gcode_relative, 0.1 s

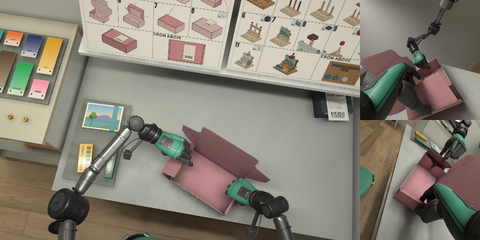R 515 -105 847, 0 -5 -100, 19 98 -5, 0, tips 16 38 122, 16 55 123, 7 45 63, -10 43 56, -22 41 51. L 551 111 913, -5 -49 -87, 9 87 -49, 56, tips 13 9 122, 15 -79 125, 6 -44 74, -10 -40 66, -21 -39 60. Base. Camera 369 44 2018, 27 12 -95, 40 -92 0

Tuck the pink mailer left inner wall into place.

T2 G91 G1 X0.8 Y2.8 Z-2.6 A-0.6 B0.2 C0.3 S59.7
T2 M100 (thumb) 0.3 -2.0 0.5
